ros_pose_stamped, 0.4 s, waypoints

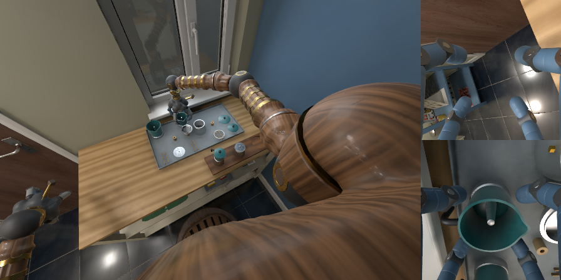R 825 -188 85, -1 0 -100, -71 70 1, 91, tips 0 -55 179, 56 0 179, 0 56 179, -56 0 179. L 560 578 154, 59 40 -71, 28 -92 -29, 90, tips 0 55 179, 54 0 179, 0 -55 179, -54 0 179. Base. Head -29 57. Camera 99 -32 859, 48 -27 -84, -48 -88 0
right_pose: {position: {x: 0.8248, y: -0.1879, z: 0.0855}, orientation: {x: 0.385, y: -0.923, z: -0.003, w: 0.002}}
right_gripper: {position: 0.0914}
right_thumb: {thumb_x: 0.0000, thumb_y: -0.0553, thumb_z: 0.1790}
right_index: {index_x: 0.0557, index_y: 0.0003, index_z: 0.1786}
right_middle: {middle_x: 0.0000, middle_y: 0.0556, middle_z: 0.1785}
right_ring: {ring_x: -0.0557, ring_y: -0.0002, ring_z: 0.1788}
left_pose: {position: {x: 0.5604, y: 0.5785, z: 0.1537}, orientation: {x: -0.920, y: -0.083, z: -0.335, w: 0.187}}
left_gripper: {position: 0.0898}
left_thumb: {thumb_x: 0.0000, thumb_y: 0.0549, thumb_z: 0.1787}
left_index: {index_x: 0.0544, index_y: 0.0000, index_z: 0.1786}
left_middle: {middle_x: 0.0000, middle_y: -0.0545, middle_z: 0.1787}
left_ring: {ring_x: -0.0543, ring_y: 0.0000, ring_z: 0.1786}
base: {forward: 0.0000, left: 0.0000, turn_left: 0.000}
head: {pan: -0.500, tilt: 0.986}

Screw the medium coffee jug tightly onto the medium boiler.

right_pose: {position: {x: 0.8256, y: -0.1880, z: 0.0826}, orientation: {x: 0.385, y: -0.923, z: -0.002, w: 0.000}}
right_gripper: {position: 0.0915}
right_thumb: {thumb_x: 0.0000, thumb_y: -0.0554, thumb_z: 0.1790}
right_index: {index_x: 0.0559, index_y: 0.0003, index_z: 0.1785}
right_middle: {middle_x: 0.0000, middle_y: 0.0557, middle_z: 0.1785}
right_ring: {ring_x: -0.0558, ring_y: -0.0002, ring_z: 0.1787}
left_pose: {position: {x: 0.5604, y: 0.5786, z: 0.1537}, orientation: {x: -0.920, y: -0.083, z: -0.335, w: 0.187}}
left_gripper: {position: 0.0899}
left_index: {index_x: 0.0542, index_y: 0.0000, index_z: 0.1782}
left_middle: {middle_x: 0.0000, middle_y: -0.0543, middle_z: 0.1791}
left_ring: {ring_x: -0.0541, ring_y: 0.0000, ring_z: 0.1782}
